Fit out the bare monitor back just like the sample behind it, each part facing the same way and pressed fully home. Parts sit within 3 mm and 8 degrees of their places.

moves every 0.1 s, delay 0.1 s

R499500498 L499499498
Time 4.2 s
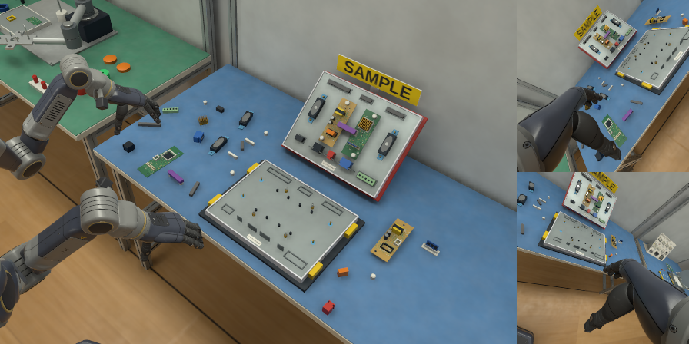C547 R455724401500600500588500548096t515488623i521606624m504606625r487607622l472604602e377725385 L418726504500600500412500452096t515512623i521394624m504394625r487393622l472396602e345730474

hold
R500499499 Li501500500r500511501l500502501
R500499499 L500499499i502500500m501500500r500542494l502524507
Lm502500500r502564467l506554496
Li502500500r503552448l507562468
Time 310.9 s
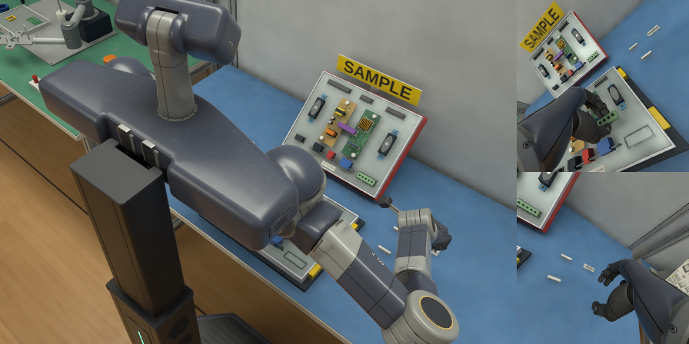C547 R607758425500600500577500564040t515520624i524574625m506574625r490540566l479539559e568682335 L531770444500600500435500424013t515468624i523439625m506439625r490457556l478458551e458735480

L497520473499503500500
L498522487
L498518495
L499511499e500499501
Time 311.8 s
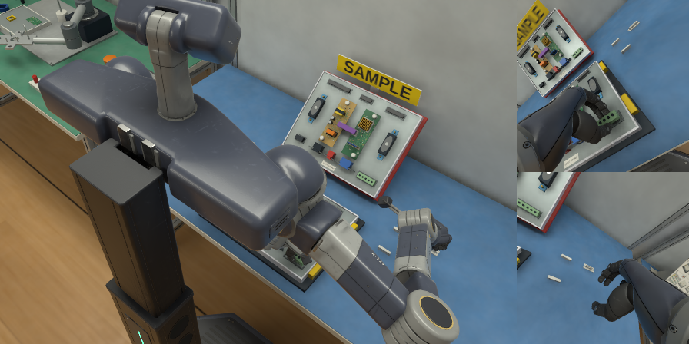C547 R607758425500600500577500564040t515520624i524574625m506574625r490540566l479539559e568682335 L531781434500600500433499426013t515468624i523439625m506439625r490457556l478458551e462735474

hold
L498499501
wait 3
L499500500
L499501500501500499500
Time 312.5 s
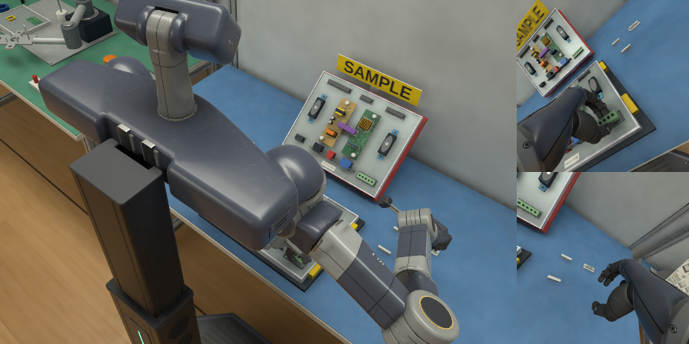C547 R607758425500600500577500564040t515520624i524574625m506574625r490540566l479539559e568682335 L530781434500600499432499426013t515468624i523439625m506439625r490457556l478458551e461735474

L498502499
L498502499500499499500
L498502499500498499500
hold
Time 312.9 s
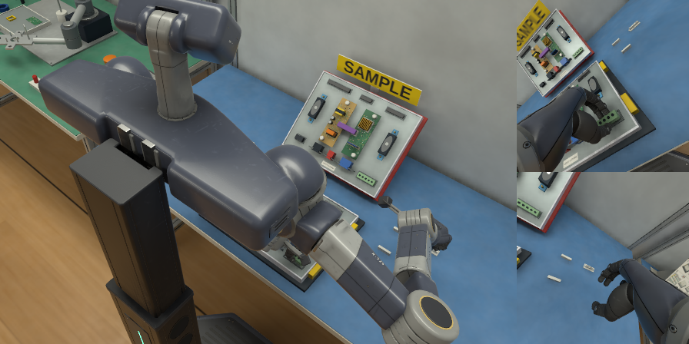C547 R607758425500600500577500564040t515520624i524574625m506574625r490540566l479539559e568682335 L530782434501600500433501426013t515468624i523439625m506439625r490457556l478458551e461736474

L498502500500499499500
L499503500
L499504500t500490498i499507498m500507497
L499504500
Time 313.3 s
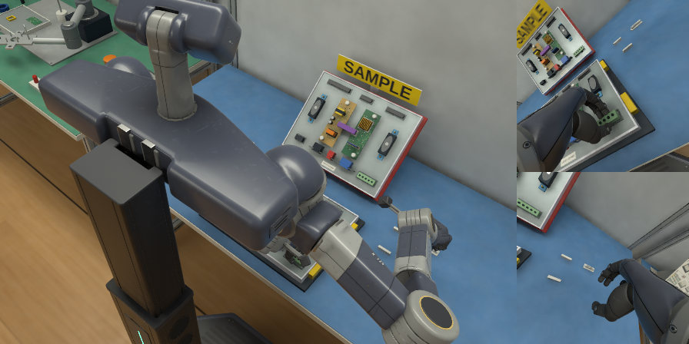C547 R607758425500600500577500564040t515520624i524574625m506574625r490540566l479539559e568682335 L530783434502600500434501425013t515468624i523439625m506439625r490457556l478458551e461736473

L498503500
L498503499
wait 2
L498501499t501489497i499505499m500505499
L498500499t501491498i499504499m500504499
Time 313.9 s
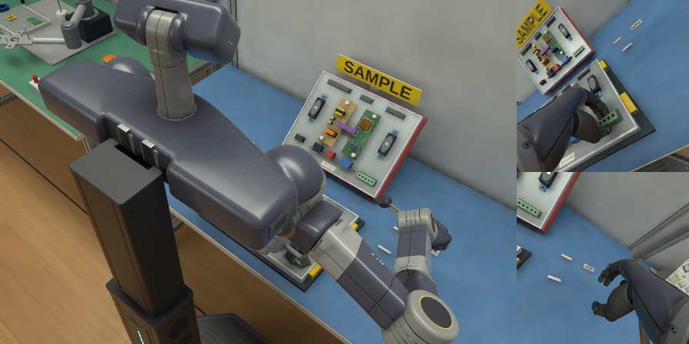C547 R607758425500600500577500564040t515520624i524574625m506574625r490540566l479539559e568682335 L531784434502600501434502425013t515469625i523440625m506440624r490457556l478458551e461736473

L498500499t500497499i500501499m500501499
Lt500501500i500499500m500500499
Lt500502500i500498500m500498500
Lt500504500i500497500m500497500
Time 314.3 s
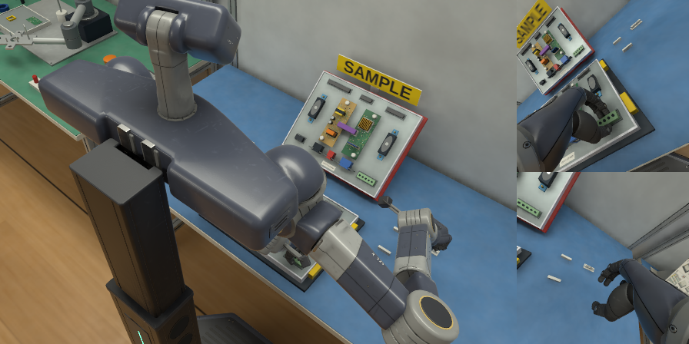C547 R607758425500600500577500564040t515520624i524574625m506574625r490540566l479539559e568682335 L530784434502600500434501425016t515470625i523438625m507439624r490457556l478458551e461736473

Lt500504500i500496500m500496500
hold
Lr500501502l500501502
Li500499500m500499501r500501504l501502503
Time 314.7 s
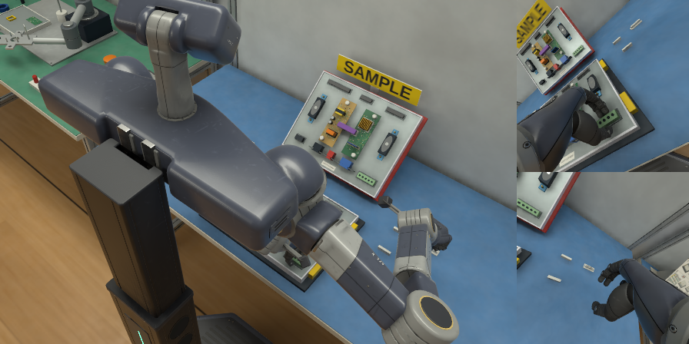C547 R607758425500600500577500564040t515520624i524574625m506574625r490540566l479539559e568682335 L530784434502600500434501425024t515474625i523435625m507435624r490457556l478458551e460736473

Lm500499501r500503505l501502506
Lm500499501r500501506l500500504
Li500499500l500501503
Lt500499500r500500504l500500502
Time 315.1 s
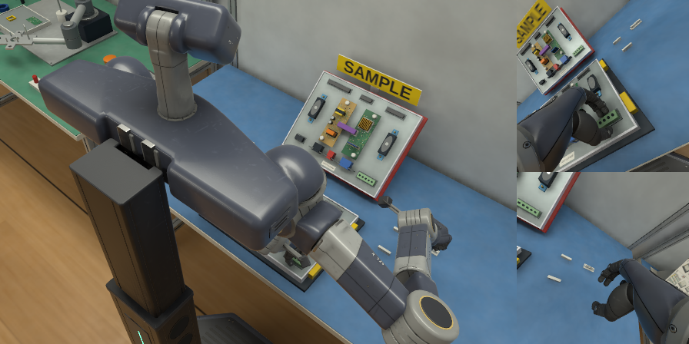C547 R607758425500600500577500564040t515520624i524574625m506574625r490540566l479539559e568682335 L530784434502600500434501425025t515474625i523434625m507434625r490460562l478460556e460736473

Lr500500502
L499498500r500500502l501500502
L498495500
L498492500500499501500r500500501
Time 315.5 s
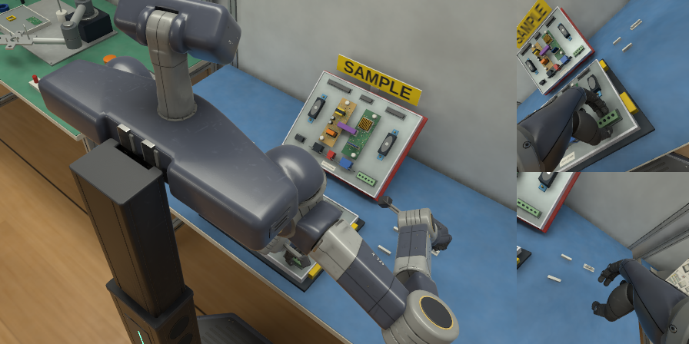C547 R607758425500600500577500564040t515520624i524574625m506574625r490540566l479539559e568682335 L530783434502600500434501425024t515473625i523433625m507434625r490460565l479460559e460736473

L499491500500498501500m500499500
L499492500
L498495500500499501500
L499497500
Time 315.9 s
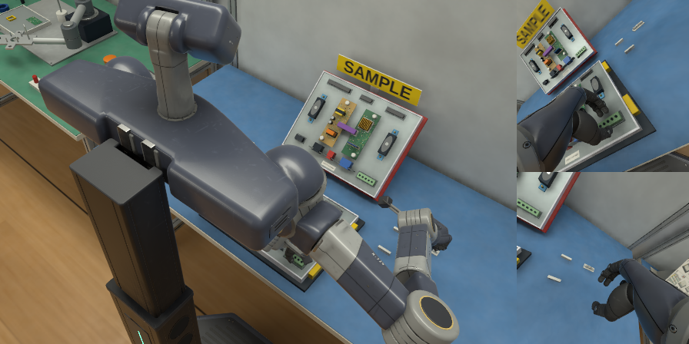C547 R607758425500600500577500564040t515520624i524574625m506574625r490540566l479539559e568682335 L530780434501600500436501423025t515473625i523433625m507433625r490460566l479461559e462736473

L499499500
hold
Lt500495500i500504500m500505500
Lt500494500i500505500
Lt500494500m500506500
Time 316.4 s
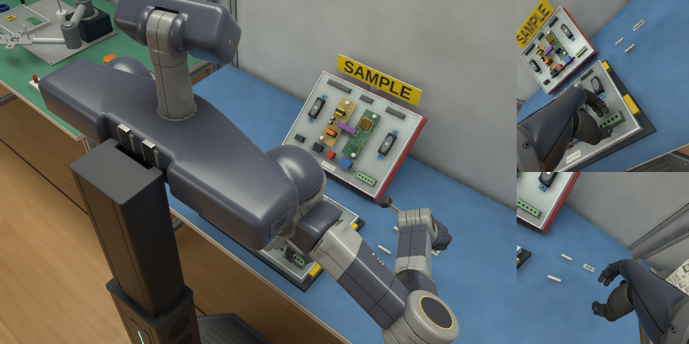C547 R607758425500600500577500564040t515520624i524574625m506574625r490540566l479539559e568682335 L530780434500600500436500423021t515471625i523435625m507435626r490460566l479461559e462735473

Lt500495500i500505500m500506500
Lt500495500i500505500m500506500
Li500505500
Lt500496499i500501500m499502499
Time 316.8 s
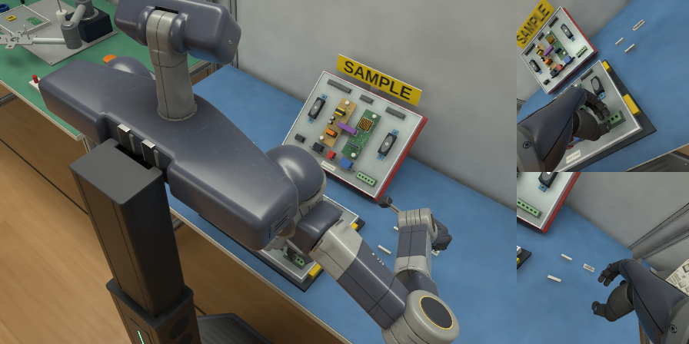C547 R607758425500600500577500564040t515520624i524574625m506574625r490540566l479539559e568682335 L530780434500600500436500423007t515464625i523441625m507442626r490460566l479461559e462735473

Lt501492497i500503499m499504498r500500498l500500499
Lt500500499i500501500m499500500r500500501l500500501
L499502500t500502501m500499501r500500501
L499504500r500500501l500500501
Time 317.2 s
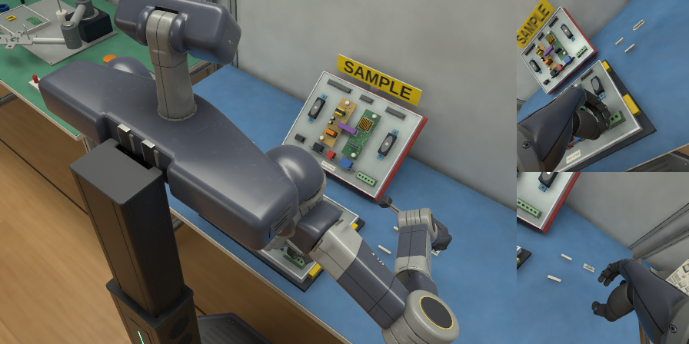C547 R607758425500600500577500564040t515520624i524574625m506574625r490540566l479539559e568682335 L530780434500600500436500423000t515460623i523444625m506445625r490460566l479461559e462735473

hold
hold
hold
L498503500
L498506500
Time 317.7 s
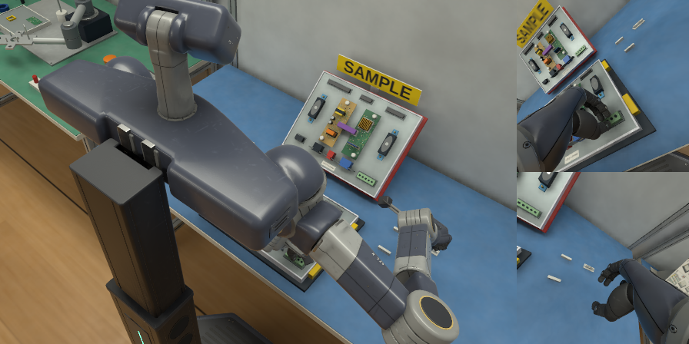C547 R607758425500600500577500564040t515520624i524574625m506574625r490540566l479539559e568682335 L530781434500600500436500423004t515463625i523443625m506444626r490460566l478461560e462736473

L498507500
L498509499
L497510499
L497511499t500499499m501498502
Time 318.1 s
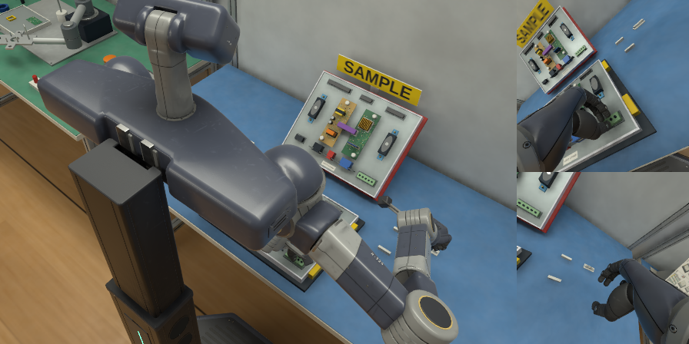C547 R607757425500600500577500564040t515520624i524574625m506574625r490540566l479539559e568682335 L531782434501600501436501423004t515463625i523444625m506445624r490460566l478461560e462736473

hold
Lm501497503
hold
Lt500497499i500502499m500498501
L497509498t501492498i500504499m500500501r500500498l500500498
L497503498t501488496i499505498m500502499r500500497l501500497
L497494499t501489497m500502500r500500498l501500498
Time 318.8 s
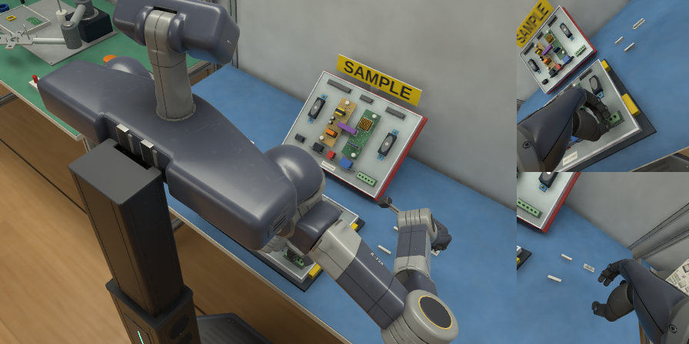C547 R607758425500600500577500564040t515520624i524574625m506574625r490540566l479539559e568682335 L531782434500600501436501423002t515462624i524445625m506445623r490460565l478461559e462736473

L497477501t501497499i500499500m500497501e505496505
L498460505t500514502i501488501m500486502r500500501l500500501e510493508
L498454515t500523502i502482501m500481502r500500502l500500502e507493511
L497457527500499500500t499521502i500483501m500484501r500500502e501494515
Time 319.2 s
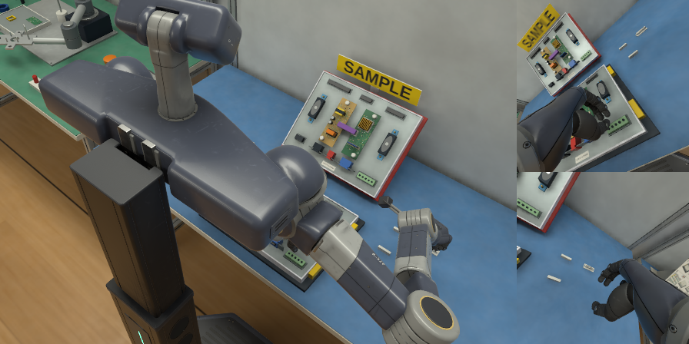C547 R607758425500600500577500564040t515520624i524574625m506574625r490540566l479539559e568682335 L530770436500600500436500423009t516463623i524439625m506438625r490460564l479461558e464734474

L496468539500498500500e490497519
L494480548500498500500i499496500e479500521
L492490552500497500500t500502500e470503520
L489497553e465503517
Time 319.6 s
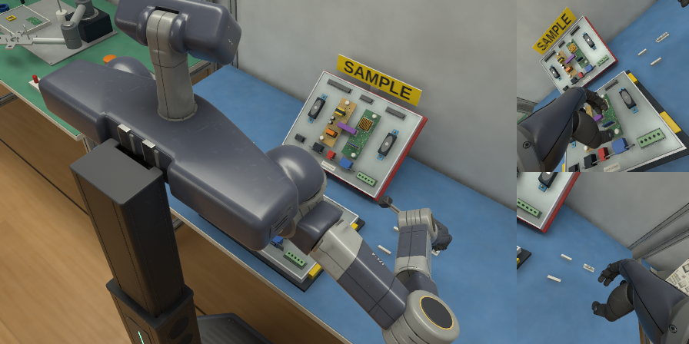C547 R607758425500600500577500564040t515520624i524574625m506574625r490540566l479539559e568682335 L528758454500600500438500422039t515480625i524426626m506426625r490460566l479461559e459733482

L487500553500498500500e463503514
L485500553501497500500e463502511
L482500552501497500500e463500508
L480500551500497500500e462498507
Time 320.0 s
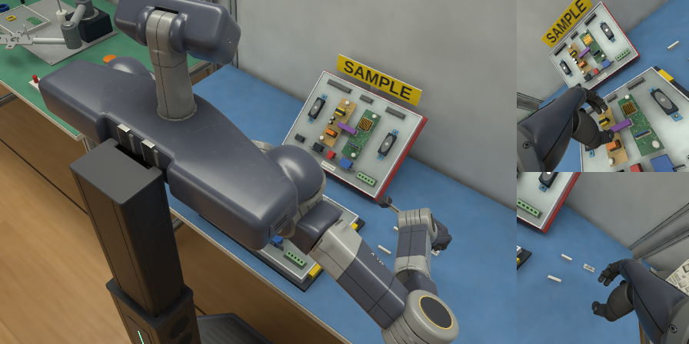C547 R607758425500600500577500564040t515520624i524574625m506574625r490540566l479539559e568682335 L522758478500600500441500419039t515480625i524426626m506426625r490460566l479461559e442735488

L477500550500497500500e463497506
L474499549500497500500e463495505
L471499548500497500500e463493504
L469499547501497500500e463491503
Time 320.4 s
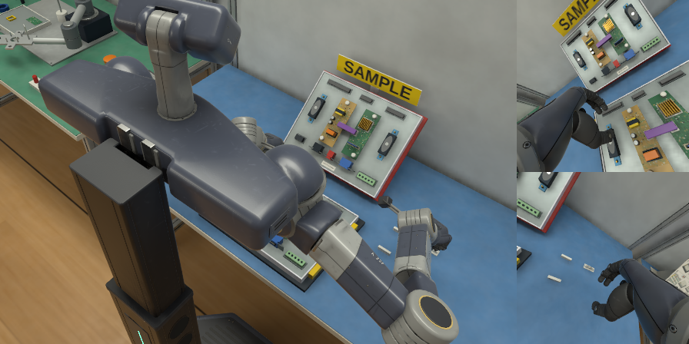C547 R607758425500600500577500564040t515520624i524574625m506574625r490540566l479539559e568682335 L512758500500600499444500417039t515481625i524426626m506426625r490460566l479461559e425733491

L466500544501497500500e463490500
L464500542500497500500e463488498
L462500541500497500500e464487496
L460500539500497500500e465486494
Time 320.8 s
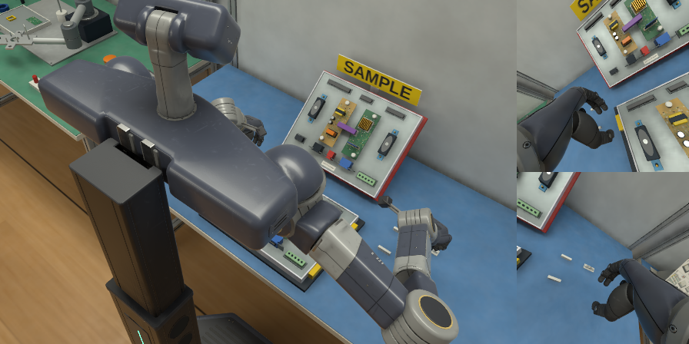C547 R607757425500600500577500564040t515520624i524574625m506574625r490540566l479539559e568682335 L496758519500600500448500415039t515481625i524426626m506426625r490460566l479461559e408729490

L458499536e466486491
L456499534500498500500e467485489
L455500532500497500500e469484488
L454500530500497500500e471484487
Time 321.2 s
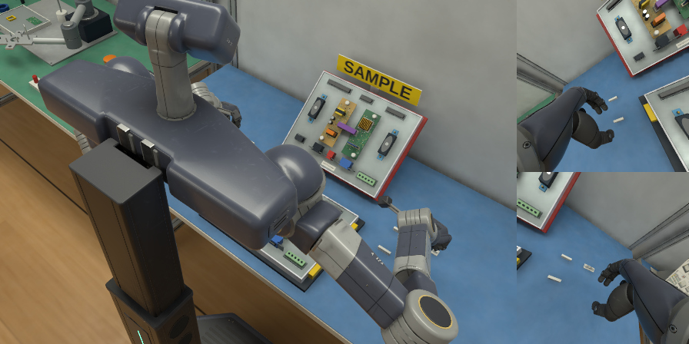C547 R607758425500600500577500564040t515520624i524574625m506574625r490540566l479539559e568682335 L477758535500600500451500413039t515481625i524426626m506426625r490460566l479461559e393722486

L454500527500497500500e474484486
L457499523e478485486
L463499518501498500500e483487488
L470500514
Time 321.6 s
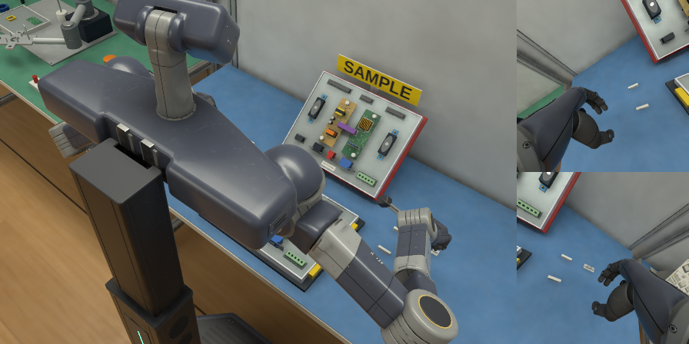C547 R607757425500600500577500564040t515520624i524574625m506574625r490540566l479539559e568682335 L458758546500600500454500411039t515481625i524426626m506426625r490460566l479461559e381715480

L480500509500499500500
L488499505
L494500502
L498500500
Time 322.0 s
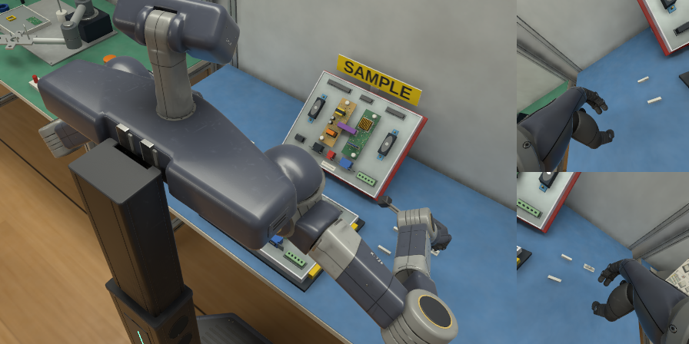C547 R607757425500600500577500564040t515520624i524574625m506574625r490540566l479539559e568682335 L450758549500600500455500411039t515481625i524426626m506426625r490460566l479461559e377712476

hold
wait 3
L500500498
hold
hold
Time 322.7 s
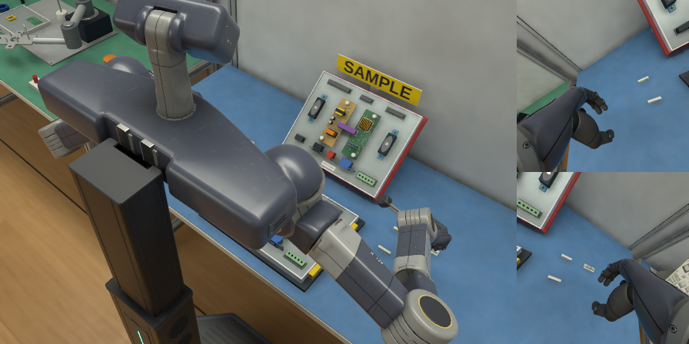C547 R607758425500600500577500564040t515520624i524574625m506574625r490540566l479539559e568682335 L450758549500600500455500411039t515481625i524426626m506426625r490460566l479461559e377712476

hold
B497500500
B489500500
B478500500
B466500501
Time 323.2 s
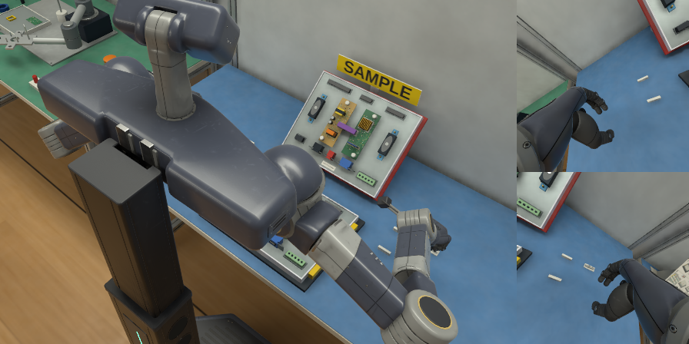C547 R606758424500600500577501564040t515520624i524574625m506574625r490540566l479539559e567682333 L450758548500600500455500411039t515481625i524426626m506426625r490460566l479461559e376712474

B456500501
B448500501
B442500501
B438500501
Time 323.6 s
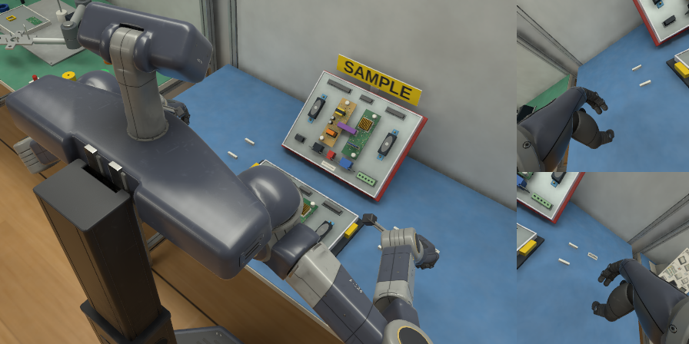C547 R594757409500600500577500564040t515520624i524574625m506574625r490540566l479539559e555682319 L437758533500600500456500410039t515481625i524426626m506426625r490460566l479461559e364712459

B437500501
B437500501
B440500501
B445500500
